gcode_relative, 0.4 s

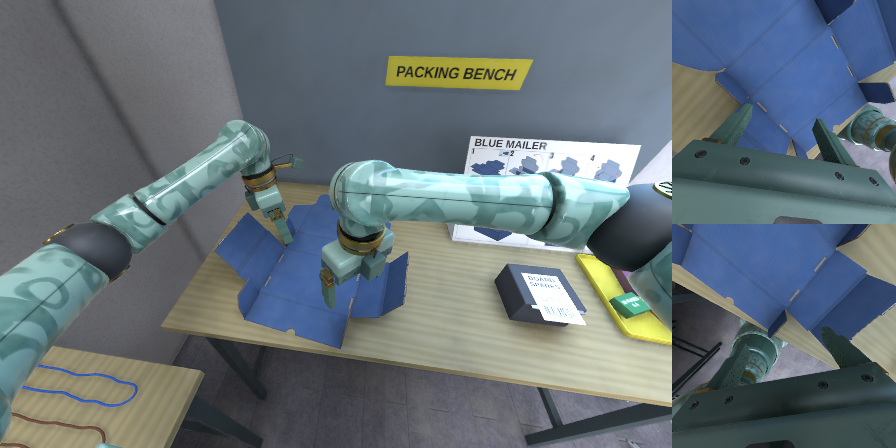R 396 22 1017, 0 2 -100, 72 -70 -1, 100. L 543 209 998, -3 -23 -97, -86 -49 14, 85. Base. Head 9 43. Camera 139 14 1406, 72 12 -68, 16 -99 0

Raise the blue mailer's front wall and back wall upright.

T1 G91 G1 X-12.5 Y4.5 Z-22.2 A-1.1 B-1.5 C15.7 S100.2
T2 G91 G1 X12.6 Y-24.8 Z-38.1 A2.0 B-3.6 C-14.9 S85.1
